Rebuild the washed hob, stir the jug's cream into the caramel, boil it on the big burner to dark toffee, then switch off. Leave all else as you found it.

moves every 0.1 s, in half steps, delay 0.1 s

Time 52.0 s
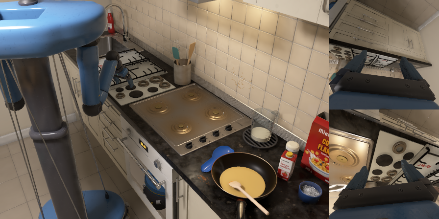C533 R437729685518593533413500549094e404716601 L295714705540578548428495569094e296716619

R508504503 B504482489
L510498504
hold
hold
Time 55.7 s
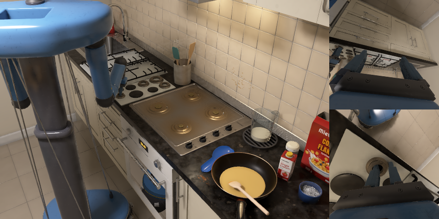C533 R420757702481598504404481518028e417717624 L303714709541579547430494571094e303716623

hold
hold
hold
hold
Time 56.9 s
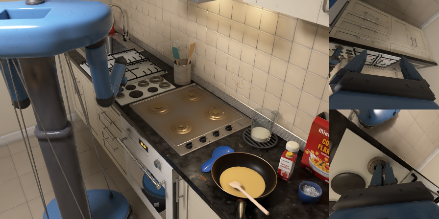C533 R420757703481598504404481518011e417717624 L303714709541579547430494571094e303716623

hold
hold
R498502499500500500517
hold
hold
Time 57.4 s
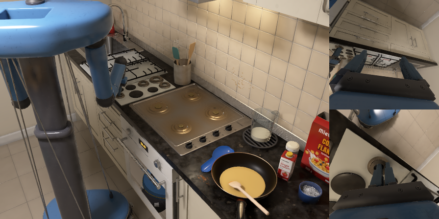C533 R420757703481598504404481518011e417717624 L303714709541579547430494571094e303716623

hold
R500502500
hold
R503488499
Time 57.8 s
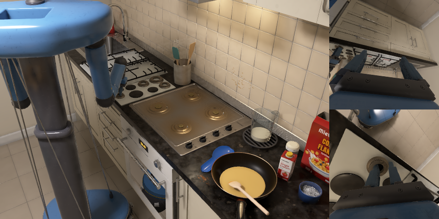C533 R420757703481598504404481518028e417717624 L303714709541579546430495571094e303716623

R506466499
R508458498503500499500
R507464500508500498500
R504476498508500498500
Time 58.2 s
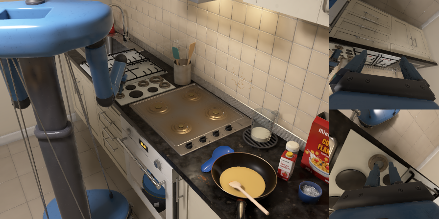C533 R421751702481598505404481518028e417717624 L303714709541579547430494571094e303716623

hold
R500498500502500501500
hold
hold
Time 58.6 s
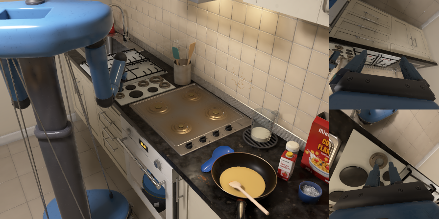C533 R421748702482598509403481517028e417717623 L303714709541579547430494571094e303716623

R497514501496500500500
R493528500492500502500
R492530502492500502500
R493526503
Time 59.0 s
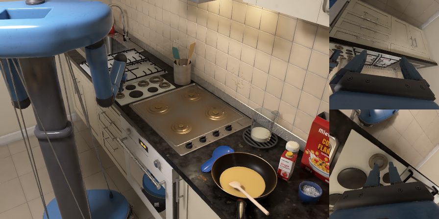C533 R421750702482598507403481518028e417717624 L303714709541579547430494571094e303716623

R494524501498500499500
R496520500
R498510499
hold
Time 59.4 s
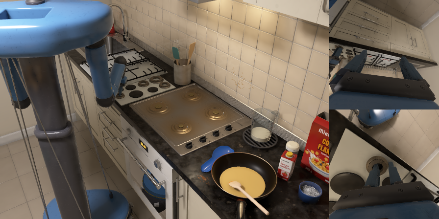C533 R419757703481598503404481518028e417717624 L303714709541579546430495571094e303716623

R500500500
R500500500500500500482
hold
hold
hold
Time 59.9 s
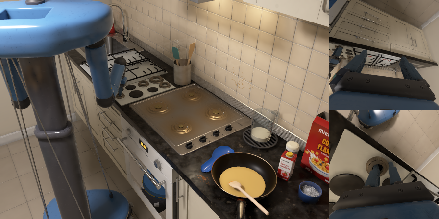C533 R419757703481598503404481518028e417717624 L303714709541579546430495571094e303716623

hold
hold
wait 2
R500476500
R505454496503502499500
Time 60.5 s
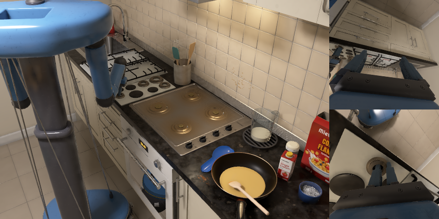C533 R419757703481598503404481518017e417717624 L303714709541579547430495571094e303716623

R530452479507512500500
R557462458507522500500
R575478445506528499500
R582492441503532499500
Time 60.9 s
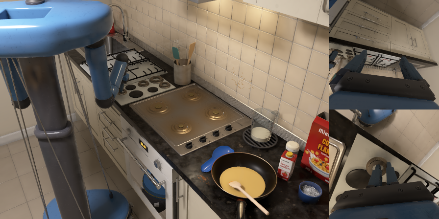C533 R426748698482598509406480526017e416717620 L303714709541579546430495571094e303716623

R585500440500534500500
R587502441498536499500
R587502441498536499500
R585500440498534499500
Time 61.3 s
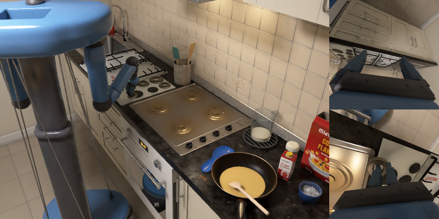C533 R442747687484598515414479546017e413717613 L303714709541579547430494571094e303716623

R586500438499534497500
R588502439500534496500
R588502439500534496500
R588502439499534497500
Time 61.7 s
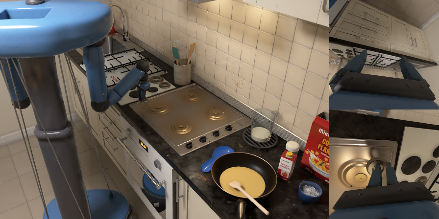C533 R461747674489598518429480567017e411717613 L303714709541579546430495571094e303716623

R588502439498534499500
R588500439498536499500
R588500439498536499500
R588500439498534499500
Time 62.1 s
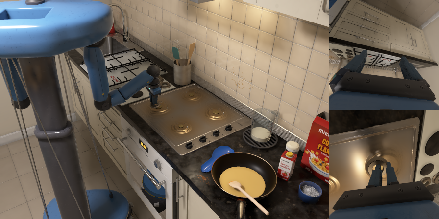C533 R482747659496598521451480585017e416717616 L303714709541579546430495571094e303716623

R589500438499534502500
R589500438498534503500
R588500439497536505500
R587502441497534508500
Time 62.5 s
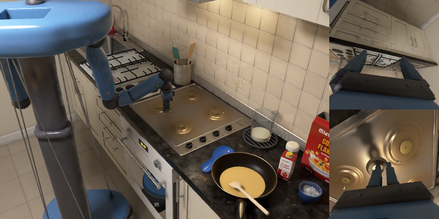C533 R499747647500598521472480594017e428716618 L303714709541579546430495571094e303716623

R575508448499530506500
R560514457498524503500
R535520475499514502500
R513522491
